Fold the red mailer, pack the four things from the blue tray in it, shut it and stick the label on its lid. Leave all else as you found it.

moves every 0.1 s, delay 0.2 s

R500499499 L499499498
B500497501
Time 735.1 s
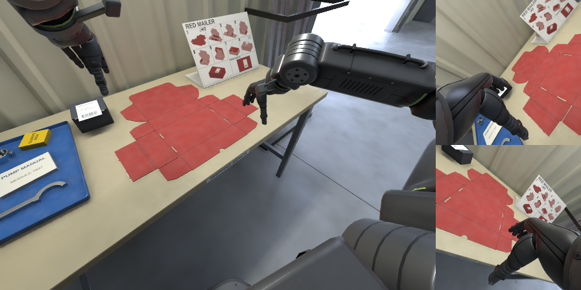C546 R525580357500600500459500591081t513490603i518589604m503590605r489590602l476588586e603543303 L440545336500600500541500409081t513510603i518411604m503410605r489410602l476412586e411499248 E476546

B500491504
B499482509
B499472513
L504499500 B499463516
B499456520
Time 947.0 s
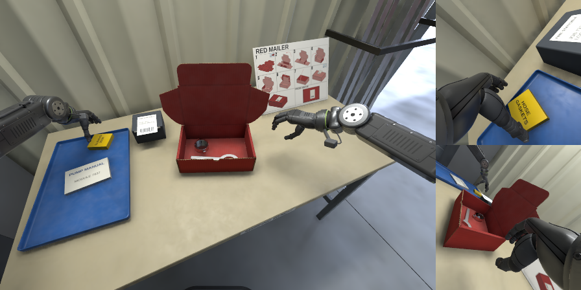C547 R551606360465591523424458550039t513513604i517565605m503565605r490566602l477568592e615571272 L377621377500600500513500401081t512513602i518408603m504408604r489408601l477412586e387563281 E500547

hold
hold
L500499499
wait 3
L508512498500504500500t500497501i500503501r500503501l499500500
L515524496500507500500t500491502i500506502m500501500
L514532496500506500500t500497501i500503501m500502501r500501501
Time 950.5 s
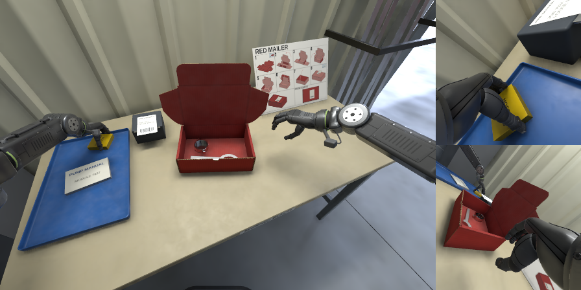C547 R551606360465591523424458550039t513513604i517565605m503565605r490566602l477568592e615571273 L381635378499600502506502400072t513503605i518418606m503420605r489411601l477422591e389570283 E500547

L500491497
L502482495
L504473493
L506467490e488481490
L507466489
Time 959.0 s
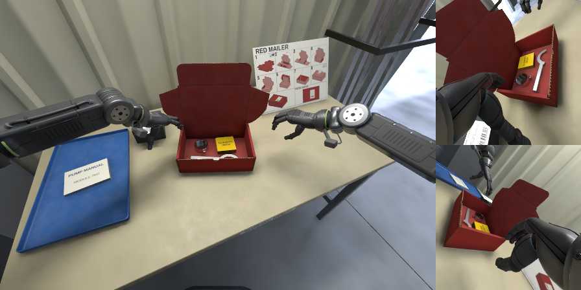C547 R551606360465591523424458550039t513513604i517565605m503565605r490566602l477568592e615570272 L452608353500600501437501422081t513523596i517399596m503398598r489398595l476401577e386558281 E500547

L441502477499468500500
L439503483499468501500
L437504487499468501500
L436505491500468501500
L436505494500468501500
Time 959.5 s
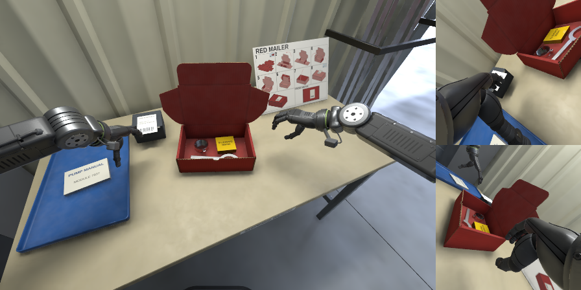C547 R551606360465591523424458550039t513513604i517565605m503565605r490566602l477568592e615570272 L426609341501600500483501401081t513523596i517399596m503398598r489398595l476401577e374557260 E500547

L436507496500468501500
L437511497499468501500
L442518497499473501500
L451527498499482501500
L466526498500490501500
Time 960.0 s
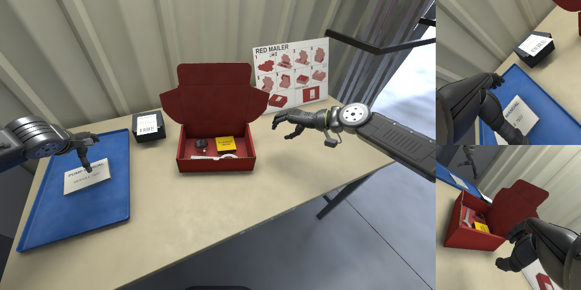C547 R551606360465591523424458550039t513513604i517565605m503565605r490566602l477568592e615571273 L398612338501600501533500406081t513523596i517399596m503398598r489398595l476401577e371557248 E500547

L482517498
L493506499
hold
hold
hold
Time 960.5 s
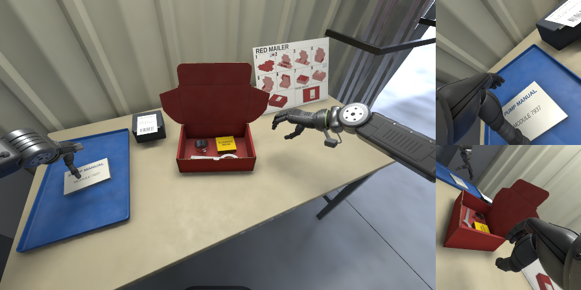C547 R551606360465591523424458550039t513513604i517565605m503565605r490566602l477568592e615570272 L384621338500600500549500413081t513523596i517399596m503398598r489398595l476401577e371558247 E500547

L503516499e501500507
L505531498
L504536498
L502531498501500501500
L501524498502500501500
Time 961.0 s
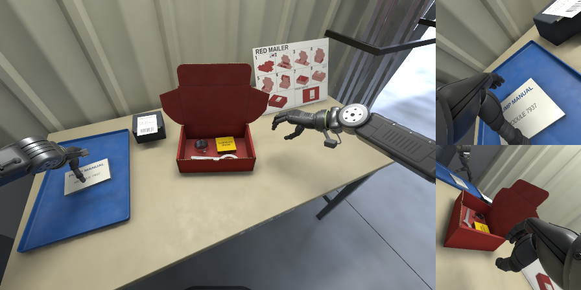C547 R551606360465591523424458550039t513513604i517565605m503565605r490566602l477568592e615571273 L384628338500600500549500413081t513523596i517399596m503398598r489398595l476401577e371559249 E500547

L501518498502500501500
L501510499
hold
L500500500501500500500
L500499499
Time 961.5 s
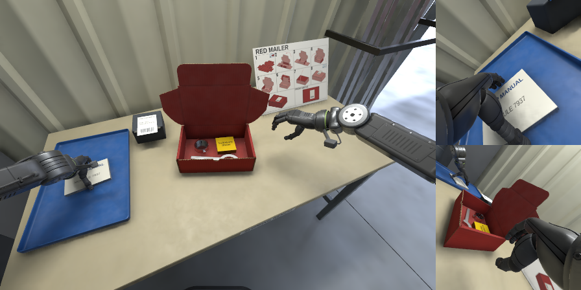C547 R551606360465591523424458550039t513513604i517565605m503565605r490566602l477568592e615571272 L385638337499600502549502413081t513523596i517399596m503398598r489398595l476401577e372562251 E500547

hold
Lt500498502i500502502m500504503r500503502l500503502
Lt500495503i500504503m500506503r500506504l500505504
Li501505503m500507503
Li501506504m500505503r500505503l500504504
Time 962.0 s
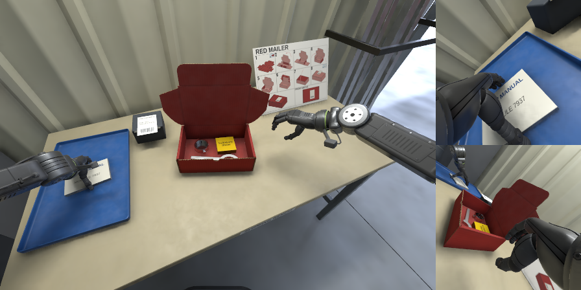C547 R551606360465591523424458550039t513513604i517565605m503565605r490566602l477568592e615571272 L385638337499600502549503413081t513522597i517399597m503400600r489399596l476403579e372562251 E500547

Lt500498501i500505503m500503502r500504502
hold
Lt500499501i500502500
Lt500489504i500509503m500505501r500506502l500505503
Lt501474506i500516504m500509501
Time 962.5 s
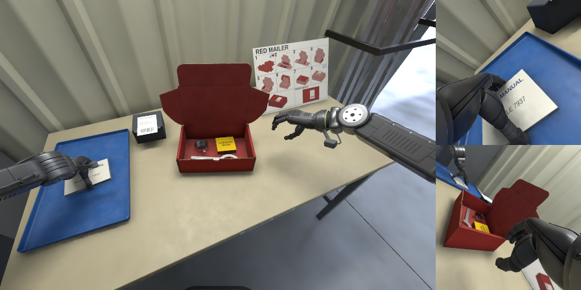C547 R551606360465591523424458550039t513513604i517565605m503565605r490566602l477568592e615571272 L385638337499600502549503413081t513518599i518405601m503406603r489406600l476408583e372562251 E500547

Lt501468505i499519505m500511501r500504501
Lt501473505i499516504m500509501
Lt500475505i499516505m500509502l500502501
Lt499479504i500515505r500503501
Lt499482504i500513504m500508502r500502501l500501501
Lt499487503i500511504m501506502r500501500
Lt499493502i500509503m501505501
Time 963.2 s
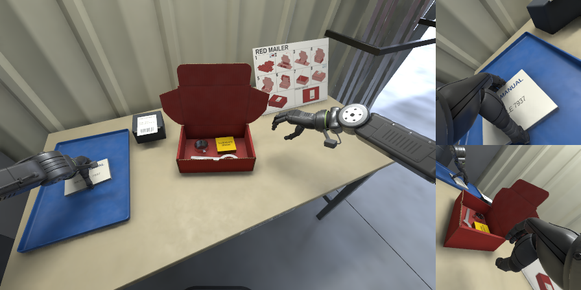C547 R551606360465591523424458550039t513513604i517565605m503565605r490566602l477568592e615571273 L385637337499600502549503413081t513515601i518407602m503407603r489407600l476414587e372562251 E500547

Lt499496501i500507503m500504501
Lt499499500i500506502r501500500
Li501493496m500507501r500507503
Lm500511502r500511504
Li502492495r500510503
Li501494496m501509502r501508502
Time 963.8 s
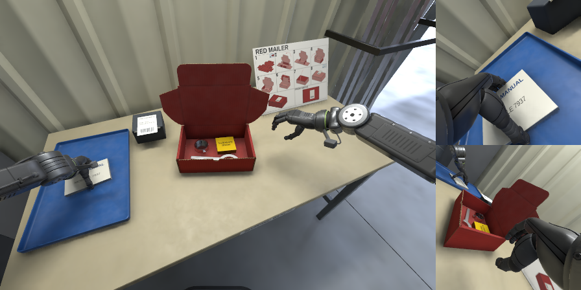C547 R551606360465591523424458550039t513513604i517565605m503565605r490566602l477568592e615571273 L385637337499600503549503413081t513516600i518405601m503407604r490406600l476414587e372562251 E500547

Lt498495501i500498499
Lm501507501r501506501
Lt497495501
hold
hold
hold
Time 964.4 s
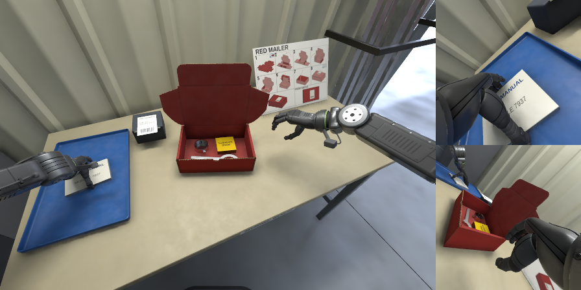C547 R551606360465591523424458550039t513513604i517565605m503565605r490566602l477568592e615571273 L385637337498600503549503413081t514517600i519397597m503409604r489409601l476414587e372562251 E500547

L500493499
L500485499
L502476498
L504470496
L506466493
L507465493
L506475494
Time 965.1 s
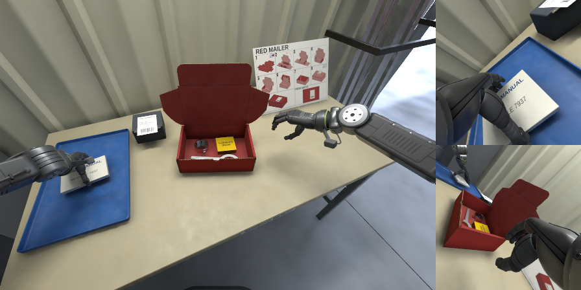C547 R551606360465591523424458550039t513513604i517565605m503565605r490566602l477568592e615571272 L385631337499600503549503413081t514517600i519397597m503409604r489409601l476414587e371560249 E500547

hold
hold
hold
hold
hold
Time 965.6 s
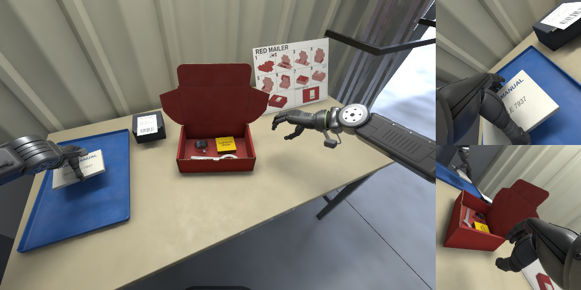C547 R551606360465591523424458550039t513513604i517565605m503565605r490566602l477568592e615571272 L387621335499600502549503413081t514517600i519397597m503409604r489409601l476414587e370558245 E500547

L517488500499512500500
L534478502497524499500
L546472505498532499500
L550473506499535500500
L552478509500535500500
L554482511500535500500
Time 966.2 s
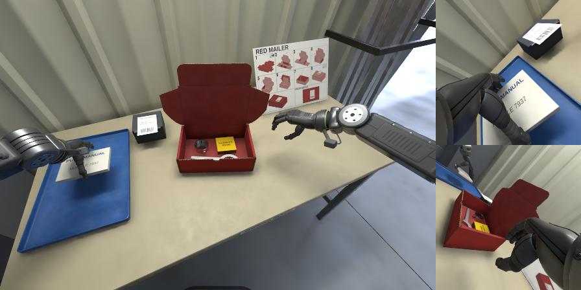C547 R551606360465591523424458550039t513513604i517565605m503565605r490566602l477568592e615571273 L397616336500600500527500404081t514517600i519397597m503409604r489409601l476414587e370557246 E500547

L554487513500535499500e508499531
L555491515500536499500e511498536
L555494516500536499500
L555497515500535500500
L556497514501535499500
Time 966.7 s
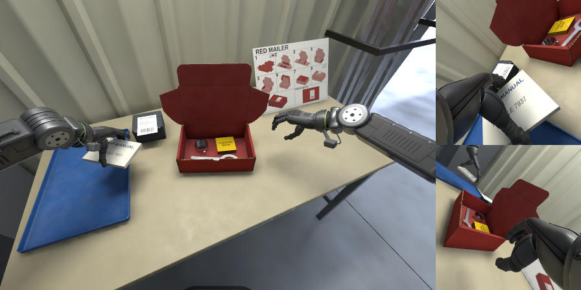C547 R551606360465591523424458550039t513513604i517565605m503565605r490566602l477568592e615571272 L421608341500600500472500404081t514517600i519397597m503409604r489409601l476414587e373557256 E500547

L556498513501535499500
L556498513500535499500
L556499512500534500500
L556498511500534500500e537505544
L556499510501534500500e541506542
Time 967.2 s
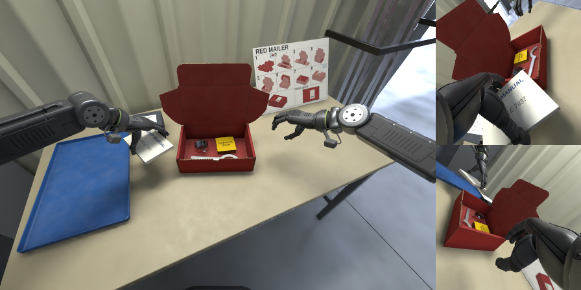C547 R551606360465591523424458550039t513513604i517565605m503565605r490566602l477568592e615571272 L446608348500600500425500434081t514517600i519397597m503409604r489409601l476414587e382559275 E500547

L556499510501535499500e547506542
L556501511501533499500
L557503514501525499500
L557507516501515500500
L553516519501507500500
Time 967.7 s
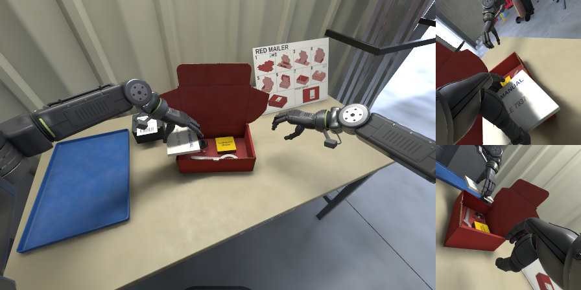C547 R551606360465591523424458550039t513513604i517565605m503565605r490566602l477568592e615571272 L471608354500600500402500482081t514517600i519397597m503409604r489409601l476414587e402561295 E500547

L546527521
L532539518
L519547512e537521506
L508545506
L502537502
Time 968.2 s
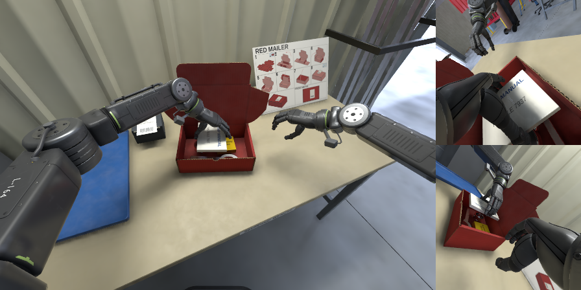C547 R551606360465591523424458550039t513513604i517565605m503565605r490566602l477568592e615570272 L494617363500600499400500497081t514517600i519397597m503409604r489409601l476414587e427568306 E500547

L499522500
hold
L499501499
hold
hold
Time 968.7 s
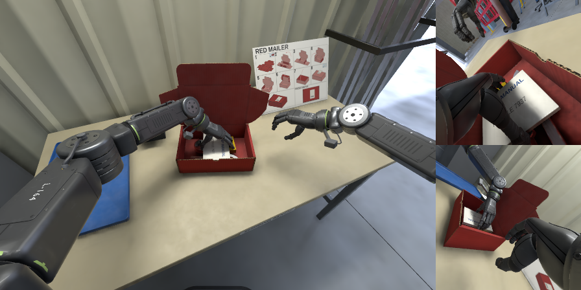C547 R551606360465591523424458550039t513513604i517565605m503565605r490566602l477568592e615570272 L497632365500600500400500497081t514517600i519397597m503409604r489409601l476414587e434574305 E500547

hold
hold
L497498498
hold
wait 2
L499499499t498497501m500505501r500505501
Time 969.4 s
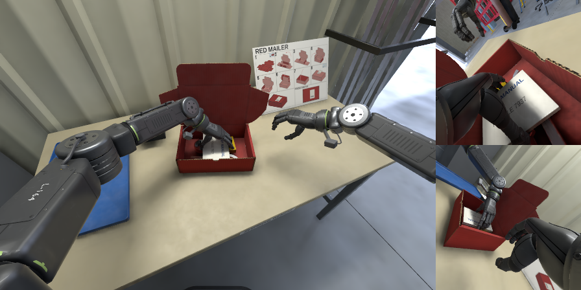C547 R551606360465591523424458550039t513513604i517565605m503565605r490566602l477568592e615571272 L496632365500600500400500496081t514517600i519397597m503409604r489409601l476414587e433574305 E500547

Lt499499500m500502500r500502500
Lt500501500m500499500r500499500
Lt500501499i500498499m500499499r500498499l500499499
Lt499502499i500497498m500498499r500498499l500498499
Lt499502498i500497497m500497498r500498498l500497498
Lt500505497i500496496m500493495r500493496l500493495
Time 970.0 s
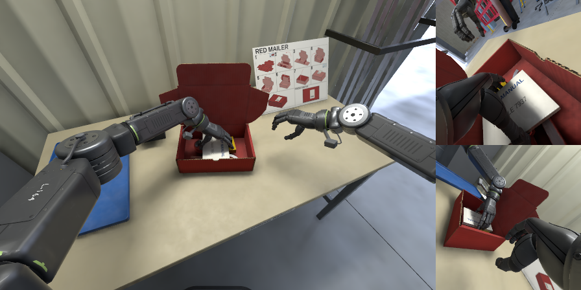C547 R551606360465591523424458550039t513513604i517565605m503565605r490566602l477568592e615571272 L496632365500600500400500496081t514518599i519397597m503407604r489407600l476414587e433574305 E500547

Lt497506496i499498497m500489493r500491494l500489492
Lt500505497i499500500r500491495l499486489
Lt500502498i499502501
Li500503501
Li500502501r500499499
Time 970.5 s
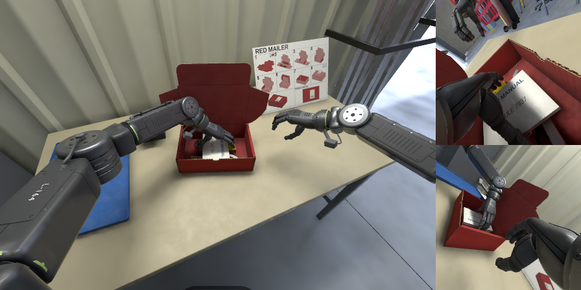C547 R551606360465591523424458550039t513513604i517565605m503565605r490566602l477568592e615571272 L496632365500600500400500496081t512525595i518393593m503397597r489398594l477404580e433574305 E500547

L499497498
L498486496500498500500
L496473495500496500500
L490459493500495500500
L484452491500494499500e470475497
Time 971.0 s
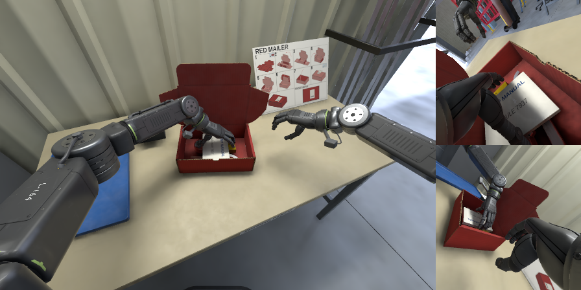C547 R551606360465591523424458550039t513513604i517565605m503565605r490566602l477568592e615571272 L496629364500600500400500495081t513525594i518395594m503395596r489396593l476399575e432574305 E500547

L472456490501492497500e459478491
L461466490502489494500e450485483
L450478490503486490500
L443486490504484487500
L439491490505483486500
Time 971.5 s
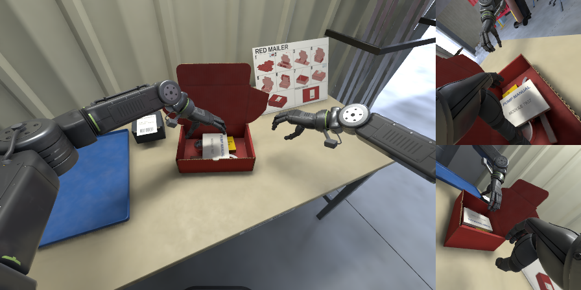C547 R551606360465591523424458550039t513513604i517565605m503565605r490566602l477568592e615571272 L485611361504600503402505482081t513525594i518395595m503395596r489396593l476399575e415564302 E500547

L438493490505483486500
L438493490505483486500e453506452
L439494490505483486500e459504451
L439493490505483486500e465501452
L443494491505483487500
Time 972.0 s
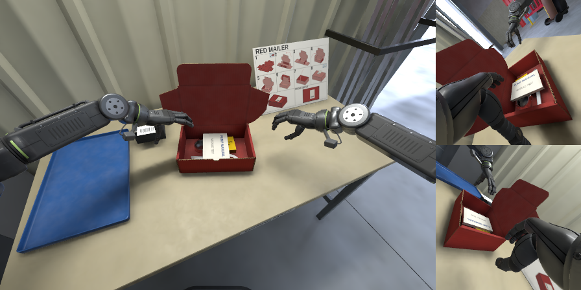C547 R551606360465591523424458550039t513513604i517565605m503565605r490566602l477568592e615571272 L459607357524596515414528458081t513525594i518396595m503395596r489395593l476399575e389567283 E500547

L460496494503488491500
hold
L495500499
hold
hold
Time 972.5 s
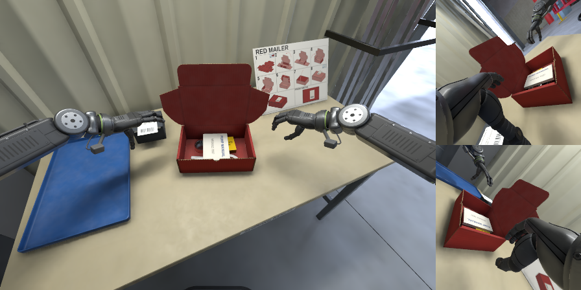C547 R551606360465591523424458550039t513513604i517565605m503565605r490566602l477568592e615571273 L441605355534591526428542445081t513525594i518396595m503395596r489395593l476399575e378567266 E500547

hold
hold
L501499499
L502500499
hold
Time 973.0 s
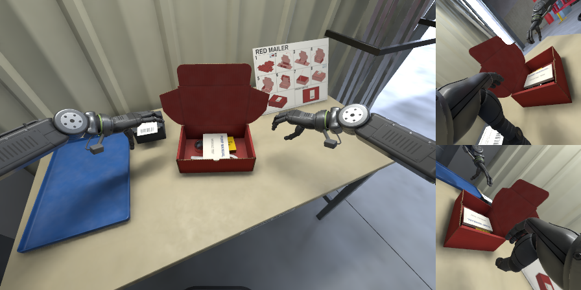C547 R551606360465591523424458550039t513513604i517565605m503565605r490566602l477568592e615571272 L441605355533591526428542445081t513525594i518396595m503395596r489395593l476399575e378567266 E500547

hold
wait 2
Lt514491505i500498498m501499500r500499500
Lt540467505i502492495m501492499r500496499l499499499
Lt553441493i503488491m501485496r498491496l497499499
Lt540422475i504489491m500481492r497489494l494500500
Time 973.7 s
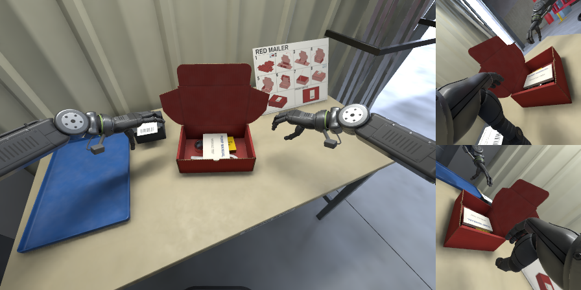C547 R551607360465591523424458550039t513513604i517565605m503565605r490566602l477568592e615571272 L441605355533591526428542445081t516524595i518395594m503395596r489395593l476399575e378567266 E500547

Lt504420465i503492492m500485491r497490493l492498497
Lt481442472r498494495
Lt476468485r499496496
Lt486490497i500499499r499497497
Ri501501500m500501501 Lt492497501
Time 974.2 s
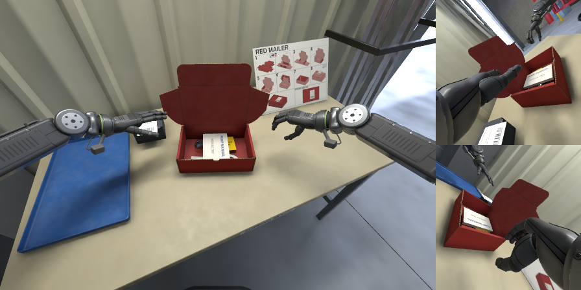C547 R551607360465591523424458550039t513513604i517565605m503565605r490566602l477568592e615571272 L441605355533591526428542445036t563424566i522381583m504372587r486382585l468399575e378567266 E500547

Rt513506501i501510500m500504502r500501500 Lt496499500
Rt534522495i502528496m500520502r499511501l499503499
Rt544541482i504545484m500539497r498530498l496510498
Rt532554468i504540480m500552484r497546487l492524490
Rt501556461i503524485r497539483l491528484 Lt499499500l500500499
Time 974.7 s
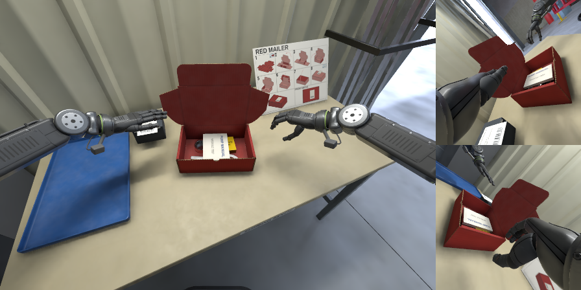C547 R551607360465591523424458550043t527519605i518577605m503572607r489569602l477569592e615571272 L441605355533591526428542445025t547413563i522380581m504371586r485379582l467398573e378567266 E500547

Rt488538473i501509492r498521487l494522484
Rt491517487i501506494m501509492r499508493 Lt500499500
Rt494505497m501506494r499506494l499506494 Ll500500499
R501500499499502501500t496502500 L500499498499499499500l499497497
R503500496494508505500i500500499 L498500495494492495500t501501500
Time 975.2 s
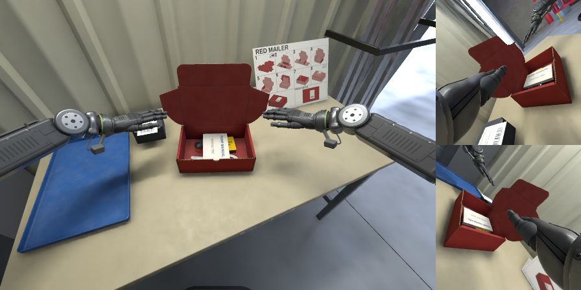C547 R551607360465591523424458550022t550586563i522617586m503624590r486616587l467600574e615571272 L441605355533591526428542445024t546412562i522380581m504371586r485379582l467399575e378567266 E500547

R505500492488515509500 L495500493488485491500
R507498490484520511500i500501498r500501499 L493499492485480488500t500500501
R507497491482522512500t501500500i500503496 L494498492483478487500l500500499
R506496493482522512500 L495497493483478487500
R506495495482522512500 L495496496483478487500
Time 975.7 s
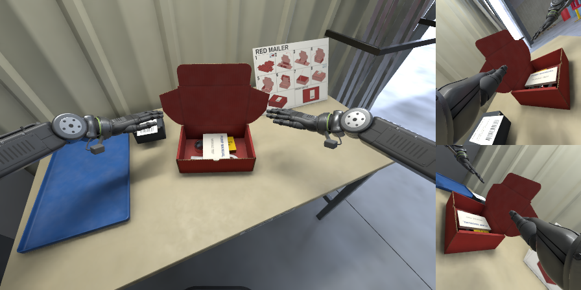C547 R553607358460590518437459566023t547587563i522617586m504628586r485621582l467603571e617569269 L440606353538590520441541430025t547413562i522380581m504371586r485379582l466397573e376566263 E500547

R505494496482522512500t498501500 L496495498483478487500l500500499
R505493498482522512500t497501500 L496494499482478487500l500500499
R505491500482522512500 L495493501482478487500l500498497
R504490502482522512500t499500500 L496492503483478487500
R501490505484521513500t501500500 L499491506485478487500
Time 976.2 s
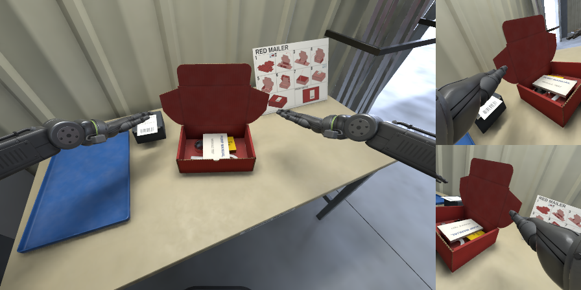C547 R555605356448585508472474593023t546587563i522618585m504628586r485622582l467603571e620563266 L438604351551585511478526406025t546413563i522380581m504371586r485379582l467400575e374561260 E500547

R496491507487519513500 L503491508487479486500e502494507
R489492510490518514500e495496510 L510491511491482485500e504498511
R483492511493517514500 L516492513495483485500
R480491513496516515500i500499500 L519493514497484485500
R479491514497516515500t501500500i500502497 L520492514497484485500
